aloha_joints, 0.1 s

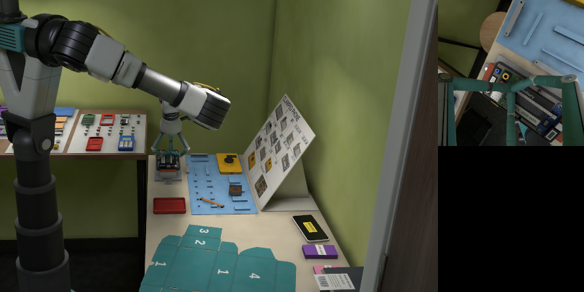R joints 53 43 -75 96 -123 64 14, 533 -99 827, 26 19 -95, -74 -59 -32, 0, tips 0 -5 167, 4 2 166, -5 3 166. Torso joints 461. Base. Camera -913 -1261 1677, 77 50 -39, 56 -82 4
[0.927, 0.759, -1.305, 1.673, -2.140, 1.111, 0.237, 0.00, 0.000, -0.005, 0.167, 0.004, 0.002, 0.166, -0.005, 0.003, 0.166, 0.461, 0.000, 0.000, 0.000]

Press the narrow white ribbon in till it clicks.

[0.911, 0.746, -1.312, 1.640, -2.148, 1.087, 0.223, 0.00, 0.000, -0.002, 0.166, 0.000, 0.000, 0.165, -0.002, 0.001, 0.165, 0.461, 0.000, 0.000, 0.000]
